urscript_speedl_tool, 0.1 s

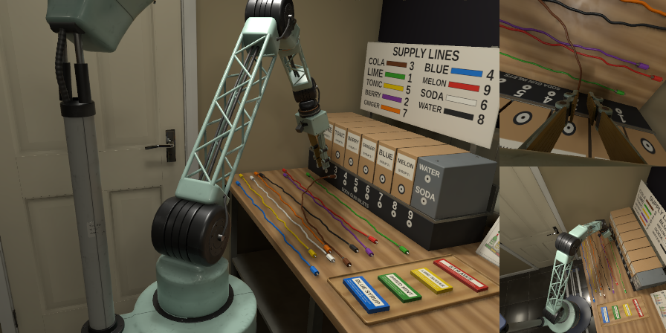R 330 522 1644, 32 93 16, -46 0 89, 25. Base. Camera 638, 1 32 95, 100 -2 0

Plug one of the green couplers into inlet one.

speedl(in_tool([-0.007, 0.065, 0.010, -0.20, -0.06, -0.63]), a=5)
rq_move(219)
set_base([0.000, 0.000, 0.00])
